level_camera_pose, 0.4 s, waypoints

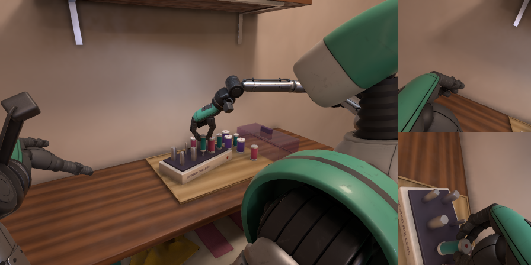R 14 317 801, 3 97 23, -99 0 10, 14, tips 15 33 124, 23 62 125, 6 61 125, -10 43 56, -22 42 51. L -254 192 383, 26 48 84, 88 24 -41, 96, tips 15 12 123, 21 -106 124, 4 -106 125, -13 -107 122, -28 -104 102. Base. Camera 452, 0 35 94, 100 1 0
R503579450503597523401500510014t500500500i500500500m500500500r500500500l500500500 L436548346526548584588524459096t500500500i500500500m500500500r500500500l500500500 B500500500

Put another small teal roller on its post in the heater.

R503585450502597523401500510000t501510497i499495499m500495498
